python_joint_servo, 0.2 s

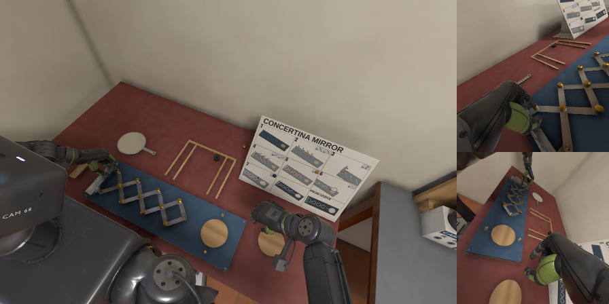R joints 58 106 -65 122 127 -60 -64, 287 -355 161, 0 0 -100, 33 94 0, 10, tips 15 29 125, 15 64 125, 7 43 74, -10 40 66, -21 39 59. L joints 60 101 -102 140 49 -16 43, 267 255 53, -6 -34 -94, -95 32 -5, 9, tips 15 -29 124, 16 -62 125, 6 -44 74, -10 -40 66, -21 -39 59. Torso joints 454. Base. Camera 77 -300 838, 52 18 -84, 41 -91 6
right.servo_j([1.007, 1.843, -1.140, 2.134, 2.219, -1.045, -1.122])
right.gripper.move(0.010)
right.move_thumb(0.015, 0.029, 0.125)
right.move_index(0.015, 0.064, 0.125)
right.move_middle(0.007, 0.043, 0.074)
right.move_ring(-0.010, 0.040, 0.066)
right.move_little(-0.021, 0.039, 0.059)
left.servo_j([1.054, 1.769, -1.783, 2.436, 0.847, -0.285, 0.753])
left.gripper.move(0.009)
left.move_thumb(0.015, -0.029, 0.124)
left.move_index(0.016, -0.062, 0.125)
left.move_middle(0.006, -0.044, 0.074)
left.move_ring(-0.010, -0.040, 0.066)
left.move_little(-0.021, -0.039, 0.059)
torso.move(0.454)
base.move(0.000, 0.000, 0.000)

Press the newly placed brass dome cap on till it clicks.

right.servo_j([1.007, 1.842, -1.138, 2.134, 2.218, -1.047, -1.120])
right.move_thumb(0.015, 0.029, 0.124)
right.move_index(0.015, 0.065, 0.125)
right.move_middle(0.007, 0.044, 0.074)
left.servo_j([1.043, 1.764, -1.773, 2.433, 0.873, -0.300, 0.737])
left.gripper.move(0.011)
left.move_index(0.015, -0.067, 0.126)
left.move_middle(0.006, -0.043, 0.074)
